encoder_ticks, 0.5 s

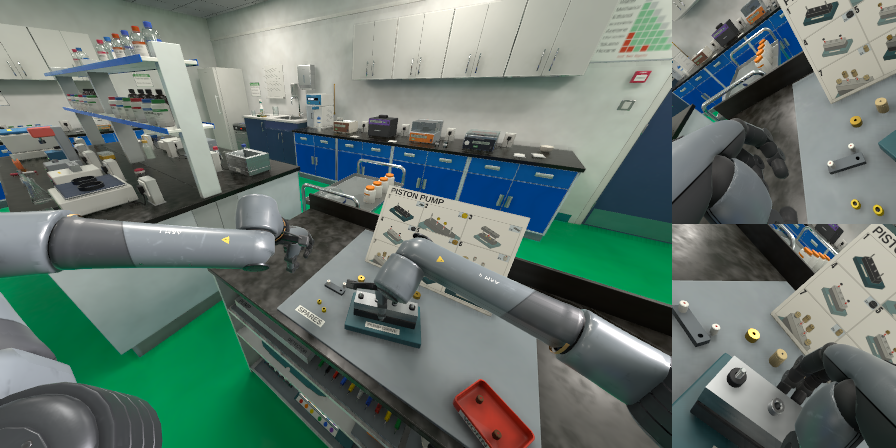R joints 72 30 -65 89 -136 77 -114, 559 83 79, -1 0 -100, 99 14 -1, 57, tips 17 10 124, 27 83 125, 6 84 125, -16 84 121. L joints 100 109 -110 139 58 -52 70, 513 307 187, 1 -1 -100, -99 -12 -1, 16, tips 18 -24 108, 26 -68 109, 6 -44 75, -13 -41 66. Torso joints 606. Base. Camera 133 36 584, 78 34 -52, 40 -92 0
2862,2388,1304,3063,497,2921,746,57,17,10,124,27,83,125,6,84,125,-16,84,121,3184,3285,801,3624,2708,1461,2846,16,18,-24,108,26,-68,109,6,-44,75,-13,-41,66,606,0,0,2048

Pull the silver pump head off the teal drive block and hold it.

2858,2387,1300,3061,492,2915,749,57,17,10,124,27,84,125,6,83,125,-16,84,121,3184,3285,802,3624,2708,1461,2846,8,18,-25,107,26,-65,109,6,-43,75,-13,-41,67,606,0,0,2048
